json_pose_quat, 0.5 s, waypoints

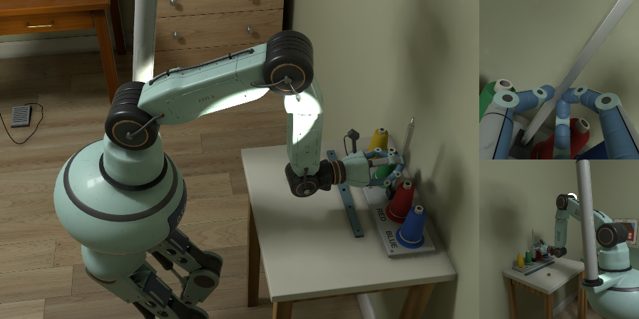R 586 148 144, 93 38 2, 38 -93 3, 6, tips 0 -15 145, 8 7 143, -2 7 141. Base. Camera 405 -953 1198, -14 69 -71, 98 20 0
{"arm": {"position": [0.586, 0.148, 0.144], "rotation": [0.129, -0.685, -0.144, -0.702], "gripper": 0.006, "thumb": [0.000, -0.015, 0.145], "index": [0.008, 0.007, 0.143], "middle": [-0.002, 0.007, 0.141]}, "base": [0.000, 0.000, 0.000]}

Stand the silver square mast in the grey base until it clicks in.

{"arm": {"position": [0.586, 0.148, 0.149], "rotation": [0.126, -0.691, -0.147, -0.697], "gripper": 0.000, "thumb": [0.000, -0.003, 0.139], "index": [-0.004, -0.001, 0.134], "middle": [0.006, -0.001, 0.134]}}
